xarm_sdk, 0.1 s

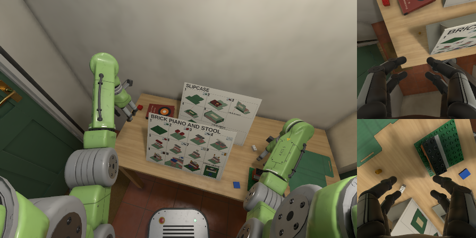R 399 -447 111, 0 0 -100, -67 74 0, 75, tips 19 -49 147, 18 42 147, -18 40 147, -18 -44 147. L 520 237 306, 0 0 -100, -49 -87 0, 41, tips 19 28 146, 18 -29 147, -18 -28 146, -18 28 146. Base. Head 0 55. Camera 104 0 863, 57 0 -82, 0 -100 0
right.set_servo_cartesian([399.4, -446.9, 111.4, 180.0, 0.0, -138.0])
right.set_gripper_position(506)
right.move_thumb(18.5, -48.7, 147.0)
right.move_index(18.4, 42.4, 147.1)
right.move_middle(-18.4, 39.5, 146.8)
right.move_ring(-18.4, -44.2, 147.2)
left.set_servo_cartesian([520.5, 236.7, 305.6, -179.8, 0.0, -29.3])
left.set_gripper_position(279)
left.move_thumb(18.5, 28.4, 146.3)
left.move_index(18.4, -28.9, 146.5)
left.move_middle(-18.4, -28.3, 146.3)
left.move_ring(-18.4, 28.0, 146.5)
base.move(0.0, 0.0, 0.0)
head.move(0.0, 55.0)

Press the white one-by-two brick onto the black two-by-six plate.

right.set_servo_cartesian([419.3, -448.3, 111.2, 180.0, 0.2, -146.9])
right.set_gripper_position(396)
right.move_thumb(18.5, -40.7, 147.0)
right.move_index(18.4, 31.0, 147.1)
right.move_middle(-18.4, 27.6, 146.8)
right.move_ring(-18.4, -33.2, 147.2)
left.set_servo_cartesian([520.5, 236.7, 305.5, -179.8, 0.0, -29.3])
left.set_gripper_position(278)
left.move_thumb(18.5, 27.9, 146.4)
left.move_index(18.4, -28.6, 146.5)
left.move_middle(-18.4, -28.3, 146.1)
left.move_ring(-18.4, 27.7, 145.9)
head.move(0.1, 55.0)
